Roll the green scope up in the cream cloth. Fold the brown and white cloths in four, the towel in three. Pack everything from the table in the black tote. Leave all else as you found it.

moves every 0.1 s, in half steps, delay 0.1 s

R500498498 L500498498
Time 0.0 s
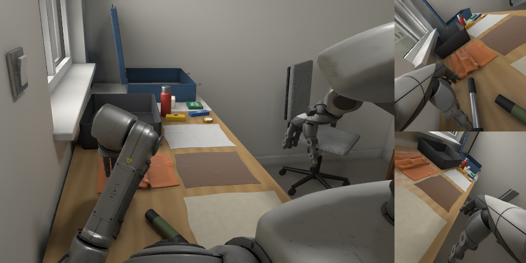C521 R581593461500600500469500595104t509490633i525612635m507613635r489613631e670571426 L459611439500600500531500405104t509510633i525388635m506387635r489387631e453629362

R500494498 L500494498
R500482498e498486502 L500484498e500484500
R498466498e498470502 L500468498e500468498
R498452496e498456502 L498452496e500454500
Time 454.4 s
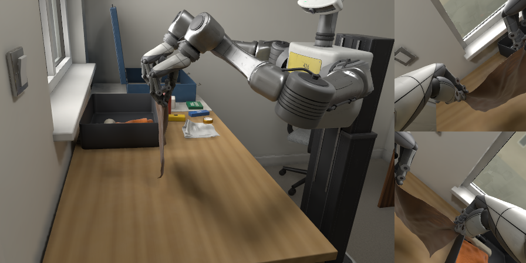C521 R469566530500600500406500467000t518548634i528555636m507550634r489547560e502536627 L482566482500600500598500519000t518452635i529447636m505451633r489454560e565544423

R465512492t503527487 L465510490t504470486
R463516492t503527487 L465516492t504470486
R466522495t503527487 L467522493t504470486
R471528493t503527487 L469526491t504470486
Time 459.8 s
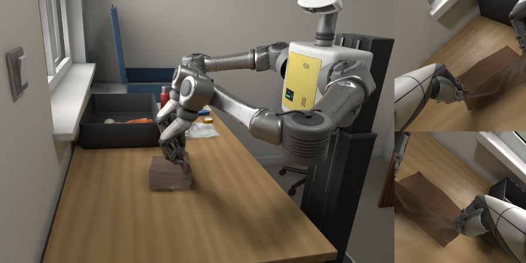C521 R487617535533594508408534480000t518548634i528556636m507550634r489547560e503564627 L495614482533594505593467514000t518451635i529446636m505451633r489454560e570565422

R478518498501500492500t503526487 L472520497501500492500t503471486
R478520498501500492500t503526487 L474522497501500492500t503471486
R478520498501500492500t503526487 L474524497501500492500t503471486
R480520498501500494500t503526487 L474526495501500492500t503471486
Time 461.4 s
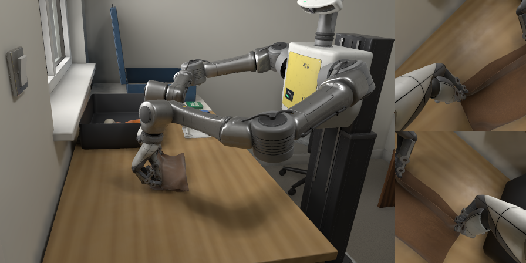C521 R473631533549587510415550482000t518549634i528556636m507550634r489547560e503569616 L479631479549587507586450513000t518451635i529446636m505451633r489454560e555571437

Rt503526487 Lt503471486
Rt503526487 Lt503471486
Rt503526487 Lt503471486
Rt503526487 Lt503472486
R498498500500500504500t502518492i495487495m499494496r500499502 L500498500500500502500t502480491i493511495m500505496r500501502
R496496500499500506500t500507498i496493498m500500499r500499506 L496498500499500506500t501492497i496506498m501500500r500502506
R494496499499500510500t499495501i498504500m500508501r500497509 L494496499499500510500t499505500i497498500m501493502r500502509e502496496
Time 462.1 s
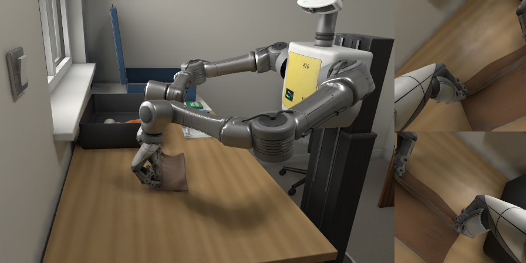C521 R472631532548587510415549481000t518548634i529557637m506550634r489546562e503569616 L478631479548587507586451513000t518450634i528445636m505450633r489455562e555571437

R492496499499500512500t499497501i497498499m501505501r500497508 L492496499499500512500t499504500i497501499m502495502r500500507
R492498499497500514500t499493501i497499498m501508502r500499505 L492496499499498514500t499508500i498498499m502491502r500501505
R492498499497500514500i498497498m500504501r500500502 L492498499499498514500t500503500i499496500m502495502
R490496501497500514500t499493500i499502498m500507500 L490496499498500516500t499504500i499493498m501492501
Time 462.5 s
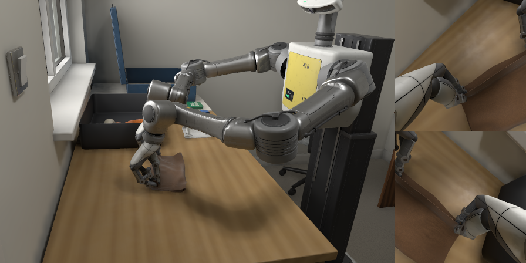C521 R470631532540591509411541481000t517543635i525558636m507558636r489543571e504570617 L476631479541591506590459514000t517458635i525445636m507443635r489456571e557571435

R488494499497500514500t500498500i500501500m500501500 L488494499498500516500t500502500i501489500m500498500
R486496499496500516500t500497500i501505501m500502500 L488496499499500514500t499504500i501488500m499497500
R486496499496500516500t500499500e498498498 L486496499499500514500t500501500i501498500m499500500
R484496498497500514500t499496499i501506500m500505499 L482496498499500514500t500503500i500501500m499496500
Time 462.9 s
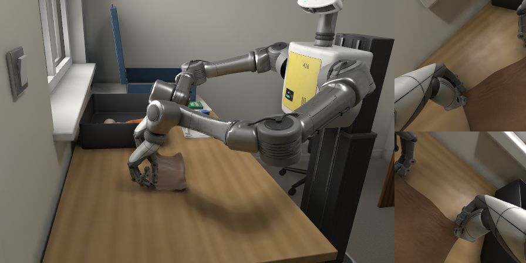C521 R467631531530595507407531480006t517539635i525561635m507562636r489543571e504570619 L473631478531595505594469514009t517461635i526433636m507438636r489457571e559572434

R482494498497500514500t500500499i500501500m500501500 L482496496497500514500t500501500i500503500m500498500
R480494498497500514500t500497500i500503500m500503500 L482494496497500514500t499504500i500497500m500495500
R480492498497500512500 L482492498499500514500t500501500i500500499m500499500
R482488498499500510500t499495500i500506500m500505500 L482488498499500512500t499504500i500497500m500497500
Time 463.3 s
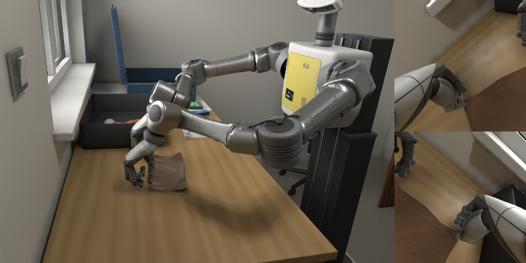C521 R462630531521598505405522479012t516536634i526565635m507565635r489543571e504570620 L468630477522598503596478514013t516464635i526435636m507434636r489457571e559573434

R484484498499500510500t500499500i500501500m500501500 L484484496499500508500t500501500i500499500m500500499
R488482499497500508500t499497500i500503500m500503500 L486480499499500508500t499504499i500496500m500496499
R490480499497500506500i500501500m500501500 L490478499t500501500i500499500m500499500
R494476499499500506500t499495500i500505500m500505500 L494476499499500506500t499503500i500496500m500496500
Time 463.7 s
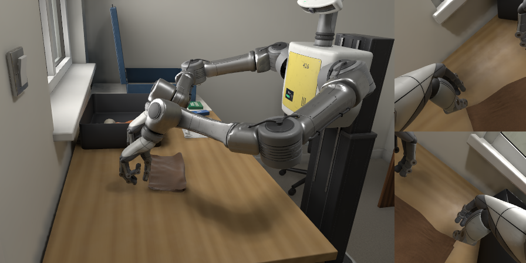C521 R459627530516599504404516479020t516533634i526568635m507569635r489543571e504569620 L464627477516599503598484514019t516467634i526432635m507432635r489457571e559573434

R498474500499500506500t500499500i500501500m500501500 L498474500499500506500i500498500m500498500
R502474502t499497500i500503500m500504500 L502474500499500506500t499505500i500495500m500495500
R502474502500500504500t500499500i500501500m500501500 L502472502498500504500t500501500i500499500m500499500
R502474502500500504500t499495500i500505500m500504500 L502474502498500504500t499503500i500497500m500497500
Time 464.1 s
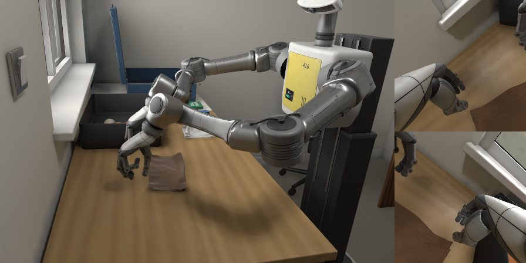C521 R458622530512599503403513479026t515530634i526572635m507572635r489543571e503567620 L463622476512599502598488515027t515471634i526428635m507428635r489457571e560572433

R504474500498500504500t500499500i500501500m500501500 L504474502500500504500t500501500i500499500m500499500
R504474500t499496500i500504500m500504500 L504476500t499504500i500496500m500496500
R504474500500500502500t500499500i500501500m500501500 L504474502500500502500t500501500i500499500m500499500
R504474502500500502500t499496500i500503500m500503500 L504474502500500502500t499504500i500496500m500496500
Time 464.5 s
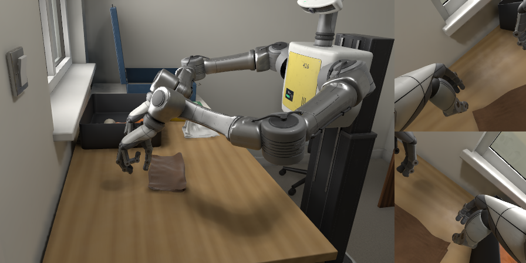C521 R458617530510599502403510479033t515526634i526575635m507576636r489543571e503565621 L463617476510599502598490515032t515473634i526425635m507425635r489457571e560570432

R504476502500500502500t500499500i500501500m500501500e496482498 L504474500500500502500t500501500i500499500m500499500
R504478502500500502500t500498500i500502500m500502500 L504476500t500503500i500497500m500497500
R504480500 L504480502
R504484500 L504484502
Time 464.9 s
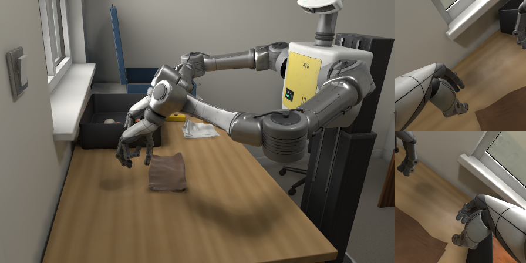C521 R458613530509600502403509479037t514524634i526578635m507578636r489543571e502562622 L464613476509600502599491515037t514476634i526422635m507422635r489457571e560568431

R502488502t500499500 L504488502
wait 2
R502498500
hold
R504498500 L502498500m500501500
R506498499500494500500 L508494497500504502500
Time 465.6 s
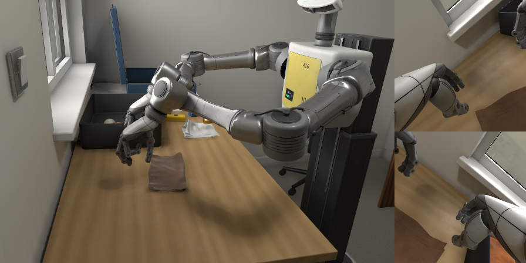C521 R458611530509600502403509479039t514523634i526578635m507578636r489543571e502561622 L464611477509600502599491515039t514477634i526422635m507421635r489457571e560567431

R508496497500486502500t500499500i500501500m500501500 L517492494500508502500t500501500m500499500
R511494495500478502500 L525490490500512502500m500499500e518488480
R515494493500472502500i500501500 L531488489500514500500t500501500i500499500m500499500
R515494491500470502500t500498500i500502500m500502500 L535486487500516500500t500501500m500499500
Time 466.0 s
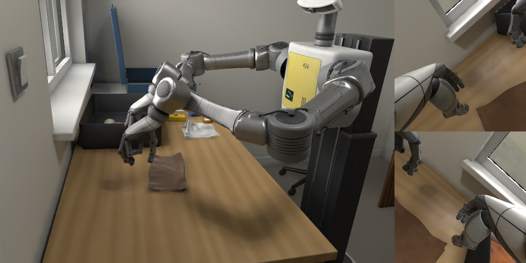C521 R459611529508600503405508470040t514523634i526579636m507579636r489543571e502561623 L467610475508600501599492510039t514477634i526422635m507421635r489457571e563566428

R517496490498470502500t500499500i500501500m500501500 L535486487500516502500t500501500i500499500
R517496488498468502500t500498500i500502500m500502500 L535486487500516502500t500502500i500498500m500498500
R519496488498468502500i500501500 L537488488500516500500t500501500i500499500m500499500
R519496488500468502500t500497500i500503500m500503500 L539488490500518500500t500502500i500498500m500498500
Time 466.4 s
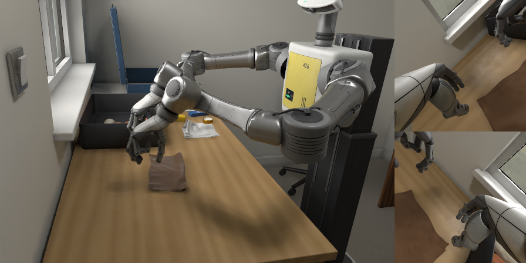C521 R462610527505600504414507450043t514521634i526580636m507580636r489543571e503560625 L474608472507600500600493498042t514478634i526420636m507420635r489457571e570563422

R519498488500470500500t500499500i500501500m500501500 L539490492500518502500i500499500m500499500
R519498488498468500500t500497500i500502500m500502500 L539490492500516502500t500502500i500498500m500498500
R519496488496468502500t500499500i500501500 L539492492500516500500i500499500m500499500
R519498488496468502500t500497500i500503500m500503500 L539490494500516500500t500502500i500498500m500498500
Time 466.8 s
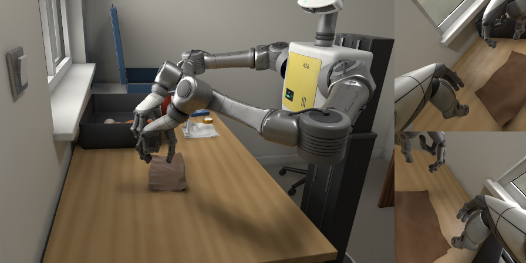C521 R466610523503600505429506429049t513518634i526583636m507583636r489543571e503560627 L482606470505600499599495485046t513480634i526418636m507418635r489457571e579561415

R520498486498468500500t500499500i500501500m500501500e498488498 L541492496502518500500i500499500m500499500
R522498484498468500500t500497500i500503500m500502500 L541494496502516502500t500503500i500497500m500497500
R524498484496470502500t500499500i500501500m500501500 L541492496502516502500t500501500i500499500m500499500
R526502482496470502500t499497500i500503500m500503500 L541492496500516500500t500503500i500497500m500497500
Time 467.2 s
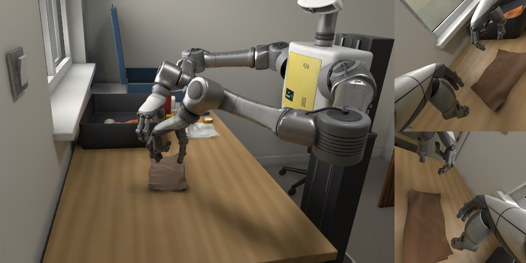C521 R470610520502600504445504417052t513517634i526585636m507585636r489543571e502558627 L489605469504600499597496474050t513482634i526416636m507416635r489457571e585559412

R526504481496468500500t500499500i500501500m500501500 L540494498500516500500t500501500i500499500m500499500
R528508479498468500500t499497500i500503500m500503500 L540494498500516502500t499503500i500497500m500497500
R530510477498468500500t500499500i500501500m500501500 L540494500502516502500t500501500i500499500m500499500
R530514477496470502500t499496500i500503500m500503500 L540494500502516500500t499504500i500497500m500497500
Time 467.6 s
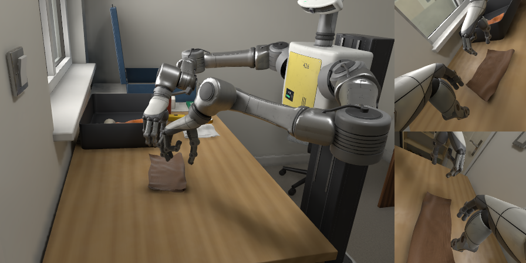C521 R475611516501600502465502406057t513514634i526587636m507588636r489543571e502558626 L497604468503600498593497463054t513484634i526414636m507413635r489457571e593557408

R530518477496470502500t500499500i500501500m499501500 L540494500502516500500t500501500i500499500m500499500
R528524479496468500500t499496500i500504500m499504500 L540496502500514500500t499504500i500496500m500497500
R526528482498468500500t500499500i500501500m500502500 L540496502500514502500t500501500i500499500m500499500
R519534488498470500500t499497500i500503500m500503500 L540496502502514502500t499503500i500497500m500497500
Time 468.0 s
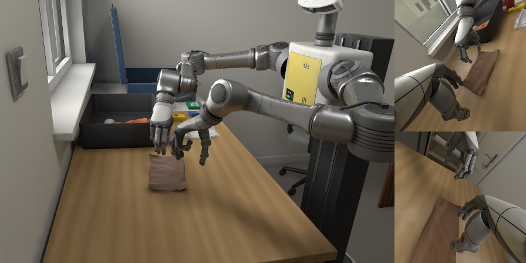C521 R481615511500600500487500401062t512512634i526590636m507590636r489543571e502560622 L506603468501600499588498453060t512487634i526411636m507411635r489457571e600553406

R513542491498472500500 L540496504502516500500m500498500
R506546497498478500500i500502500 L536496506502514500500t500503500i500497500m500497500
R504544500498486500500 L530496505500510500500
R502536504500492500500 L524498504500508500500m500498500
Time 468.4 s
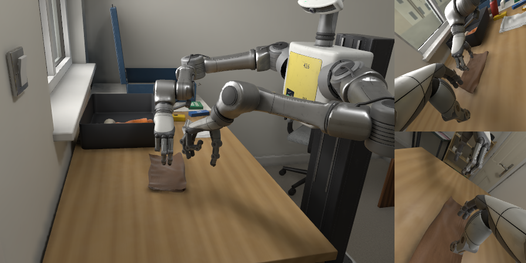C521 R484624508500600499507499400068t512509634i526593636m507593636r489543571e503564618 L513603468500600500583500444066t512490634i526408636m507408635r489457571e607550404

R502526504500494500500 L518498504500506500500
R500512502 L510498503
hold
R502498502 L502498502
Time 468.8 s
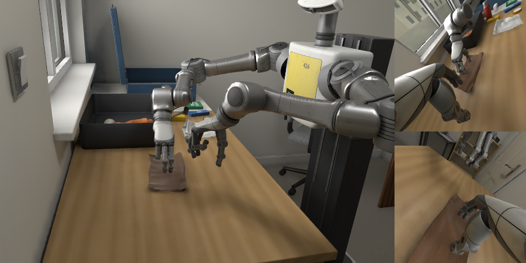C521 R484630508500600498512498401068t512509634i526593636m507593636r489543571e503568617 L517603468500600500581500441068t512491634i526407636m507406635r489457571e610549403

hold
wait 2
R502504502
R500510502
R500512502
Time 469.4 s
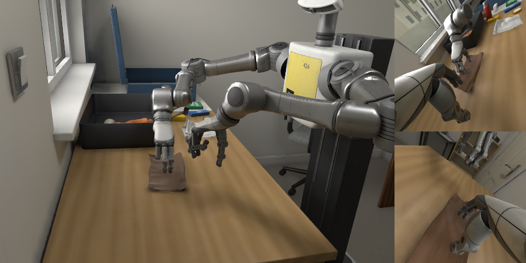C521 R484630508500600498512498401068t512509634i526593636m507593636r489543571e503568617 L517603468500600500581500441068t512491634i526407636m507406635r489457571e610549403

R500512504
hold
hold
hold
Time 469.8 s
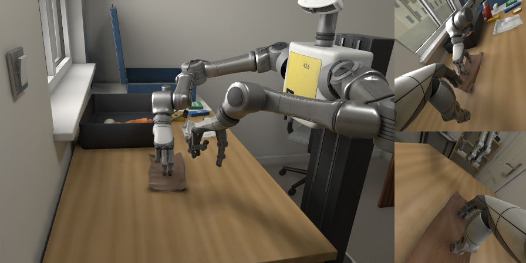C521 R483633509500600499512499401068t512509634i526593636m507593636r489543571e504570617 L517603468500600500581500441068t512491634i526407636m507406635r489457571e610549403

hold
R502502502
R502506502
R502508502
R502506502
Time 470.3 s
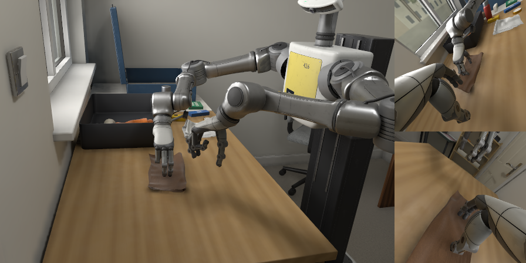C521 R483634509500600498512498401068t512509634i526593636m507593636r489543571e504570617 L517603468500600500581500441068t512491634i526407636m507406635r489457571e610549403

R502506502
R502508502m500501500 L502498502
hold
R502506502
hold
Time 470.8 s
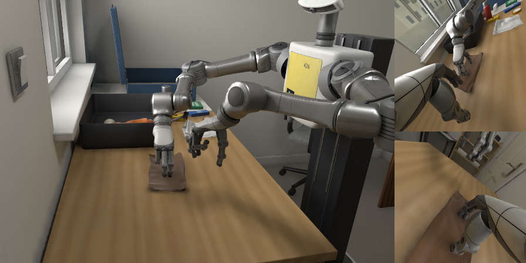C521 R483634508500600499512499401069t512508634i526593636m507593635r489543571e504570617 L517602468500600500581500441068t512491634i526407636m507406635r489457571e610549403

Rm500502500
hold
Ri500499500m500499500
Rt500504500i500498500m500498500
R502506500t501514499i499494500m500493499r500500498
Rt501525497i499489499m500488498r500500497
R504506498t502531495i499485498m500486497r500500497
R504506498t501524495i499486498m500487498r500500497
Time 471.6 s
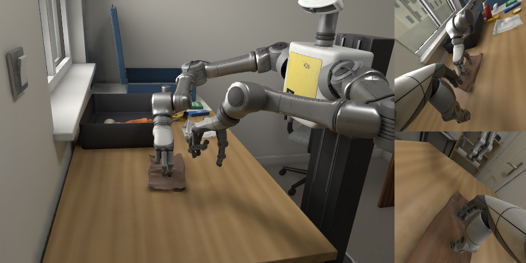C521 R483634508500600499512499401052t513518633i525587635m507586634r489543569e504570616 L517602468500600500581500441068t512491634i526407636m507406635r489457571e610549403

Rt499510498i500490499m500492500r500500497
R502504500t498497501i500497500m500499501r500500499
R502504500t497488503i501502501m500504502r500500503
R502504500t496481504i501508502m500509503r500500505
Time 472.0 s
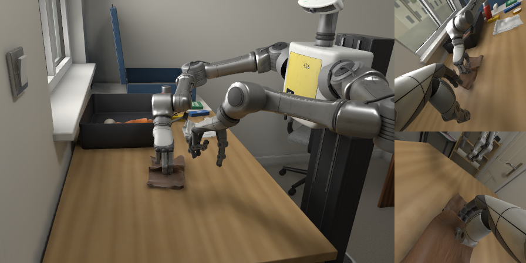C521 R483635507500600498512498401020t517538630i525575633m507574633r489543566e504571616 L517603468500600500581500441068t512491634i526407636m507406635r489457571e610549403

R502504500t497486503i501505502m500504502
R504506498t497486502i501506501m500505501
Rt498490502i500501501m500501501
R502508500
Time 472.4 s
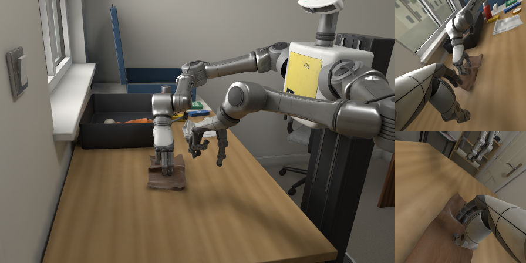C521 R484634506500600498512498401039t514525633i526580635m507580635r489543571e504571615 L517602468500600500581500441068t512491634i526407636m507406635r489457571e610549403

R502508502t500498501i500499500m500499500
R502508502t500501500i500498500
R502508502t501511498i500494499m500494499r500500499
R502506500t502522495i499489498m500490497r500500497
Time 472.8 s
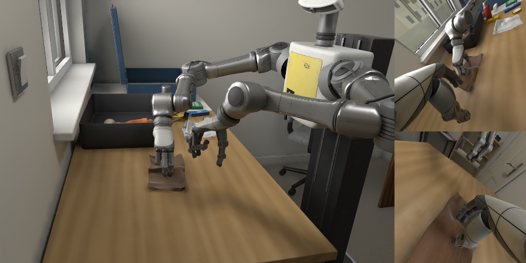C521 R484634506500600499512499401041t514523634i526580636m507580635r489543571e504571614 L517602468500600500581500441068t512491634i526407636m507406635r489457571e610549403

R502506498t503529491i499485496m500486495
Rt502522493i499487497m500489497r500500497
R502504500t500512496i499491498m500492498r500500497
R502502500t499506499i499494499r500500497
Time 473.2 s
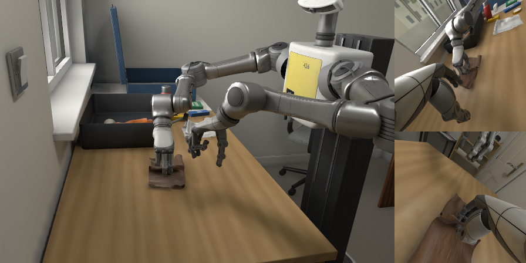C521 R484635505500600498512498401002t519548627i525566633m507566631r489544568e504571614 L517603468500600500581500441068t512491634i526407636m507406635r489457571e610549403

R502504498t499506499i499493499m499495500r500500497
Rt499506499r500501497
R502506498t499507498i499492498m500494498r500501497
R504506498t499506498m500495498
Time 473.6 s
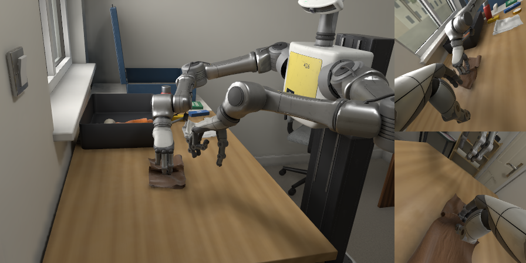C521 R484634505500600498512498401000t519548629i524565634m506564633r489544564e504571613 L517602468500600500581500441068t512491634i526407636m507406635r489457571e610549403

R504506498t499508498i499491498m500494498r500501498
R504506498t500512496i499490497m500492497
R502506498t500513495i499489497m500491497r499501499
R502506498t501514494i499488496m499491496r499501499
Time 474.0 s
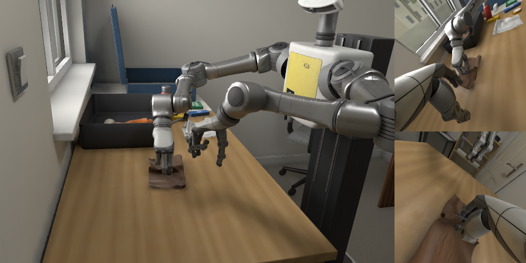C521 R484634504500600498512498401000t519548630i524564634m507563633r489545561e504571613 L517602468500600500581500441068t512491634i526407636m507406635r489457571e610549403

R504506498t501515494m499491496
R504506498t501515494i498487496m499491496
R504508498t501515493
R504508498t501516493i498487495m500490496
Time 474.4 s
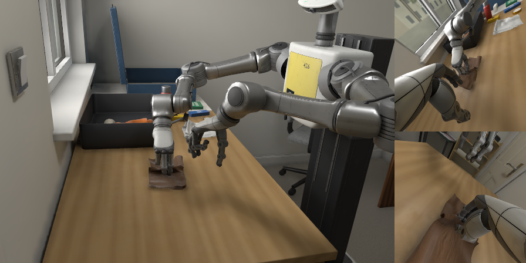C521 R484634503500600498512498401000t518548630i525564635m506562633r488546560e504571612 L517603468500600500581500441068t512491634i526407636m507406635r489457571e610549403

R502506498t501517493
Rt501517493i499487495
Rt501517493
R504508502t501517493i498486495m499490495
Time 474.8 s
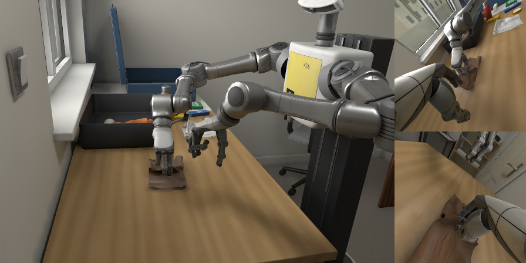C521 R484634503500600498512498401000t518548631i525564635m507562634r488546560e504571612 L517602468500600500581500441068t512491634i526407636m507406635r489457571e610549403

Rt501517492
R504506502t501518492
Rt501518492
Rt501518492
Rt501518492
Rt501518492
Rt501518492
Rt501518492
Rt501518492
R504502502t501518492
R504498502t501518492
R502492502t501518492
R502484502t501518492m500490495
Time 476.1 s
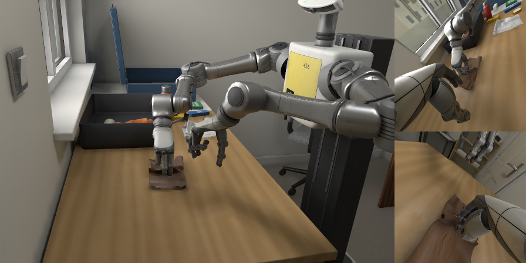C521 R484634503500600498512498401000t518548631i526564635m506561634r488546560e504571612 L517603468500600500581500441068t512491634i526407636m507406635r489457571e610549403

R502478500t501518492i497485494
R502476500t501518492
R502478502502500500500t501518492
R502478502t501518492
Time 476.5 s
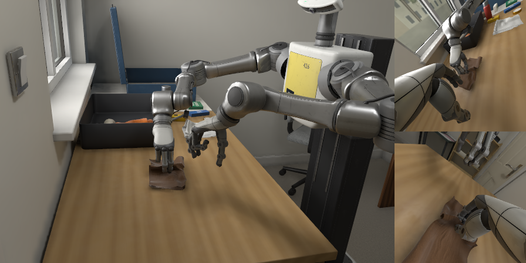C521 R484631503500600498512498401000t518548631i525565636m507561634r488546560e503569612 L517602468500600500581500441068t512491634i526407636m507406635r489457571e610549403

R502478502t501518492
R502478502t501518492
R502476502t501518492
R502476502t501518492m499489495
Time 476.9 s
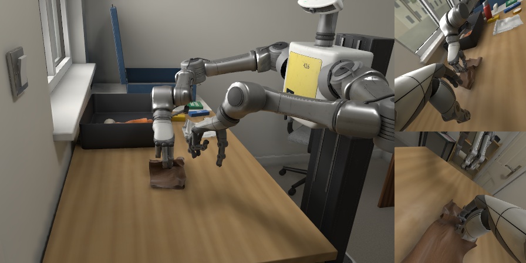C521 R484626503500600499512499401000t518548631i525565636m507561634r488546560e503566612 L517603468500600500581500441068t512491634i526407636m507406635r489457571e610549403

R502480502502500500500t501518492
R502484502t501518492i498484494
R502488502t501518492
R502490502t501518491
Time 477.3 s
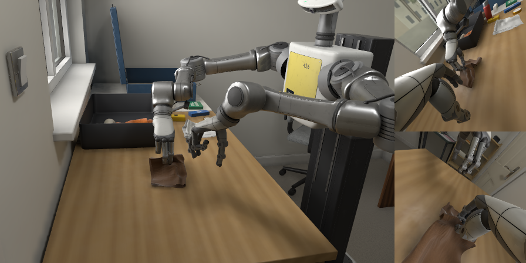C521 R484623503500600500512500401000t518548631i525565636m507561634r488546560e502564612 L517603468500600500581500441068t512491634i526407636m507406635r489457571e610549403

Rt501518492
R502496502t501518492
Rt501518492
Rt501518491
Rt501518491 Le496494500
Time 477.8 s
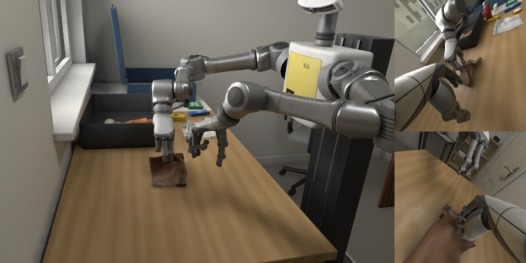C521 R484621503500600500512500401000t518548631i525565636m507561634r488546560e502564612 L517603468500600500581500441068t512491634i526407636m507406635r489457571e610549403

Rt501518491e500502496 Le494474501
Rt501518492 Le492456503
Rt501519492 Le494446503
Rt501519492 Le489448507
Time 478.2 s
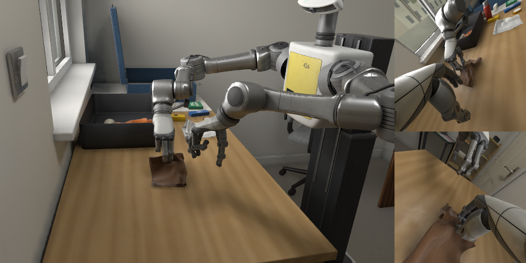C521 R484621503500600500512500401000t518548631i525565636m507561634r488546560e502564612 L517603468500600500581500441068t512491634i526407636m507406635r489457571e609544404

Rt501519491 Le493452505
Rt501519491i498483494m499488494 Le491452507
Rt501519491 Le489456509
Rt501519491 Le485460511
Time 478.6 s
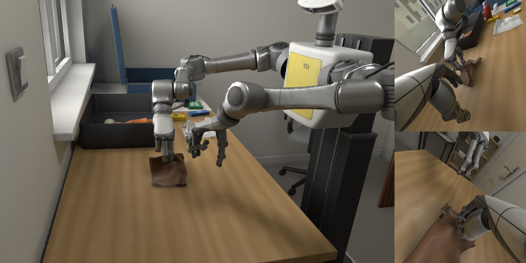C521 R484621503500600500512500401000t518548632i526564636m507561634r488546560e502564612 L517603468500600500581500441068t512491634i526407636m507406635r489457571e608533405

Rt502519491 Le487458511
R502496502t502520491 Le487460511
R502486502t502520491 L507496507
R502470502t502520491 L515494514500502500500
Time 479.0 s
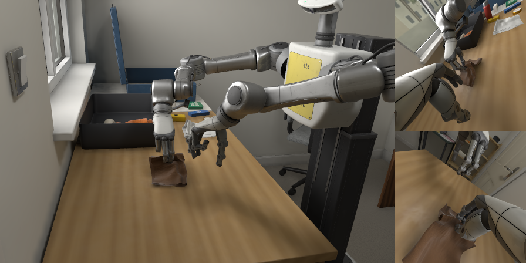C521 R484621503500600500512500401000t518548632i527564636m508561634r488546560e502564612 L517602468500600500581500441068t512491634i526407636m507406635r489457571e607524407

R502458502t502520491 L520494520
R502448502t502520491 L524494522500502500500
R502444504498502500500t502520491i496483494 L525492527500502500500
R501442506500504500500t502520491e496468502 L525492529500502500500
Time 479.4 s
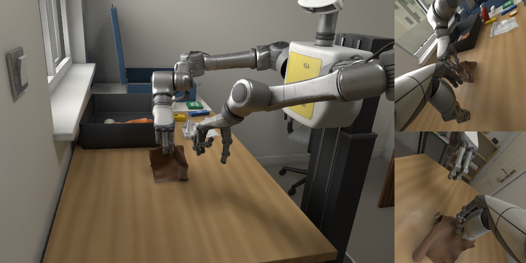C521 R484613503500600500512500401000t518548632i527564636m508561635r488546560e502560612 L521602472500600500580500440068t512491634i526407636m507406635r489457571e608523407

R501442512500510500500t502520490m498487494e497464512 L525492531500504500500
R502444520500516500500t502520490e498464522 L525494531
R503448530500520500500t502521490 L523494532500504500500
R502452536500524500500t502521490 L519494534e488496503
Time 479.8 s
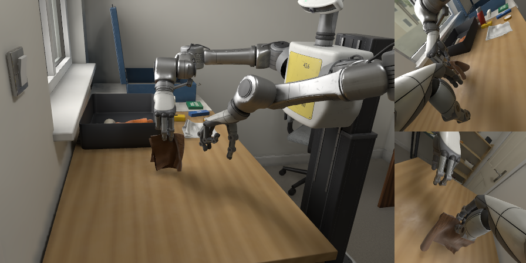C521 R484601505500600500503500400000t518548632i527564636m506560635r488546560e501552616 L526600478500600500579500438068t512491634i526407636m507406635r489457571e609523407

R502460540500526500500t502521490 L515496536500504498500e479488506
R502468544500526500500t502521490i496483493 L508498537502504500500e466454521
R503474551500526498500t502521490 L506498539502506500500e456426534
R505476555500526498500t502521490 L506496539500506500500e454426538
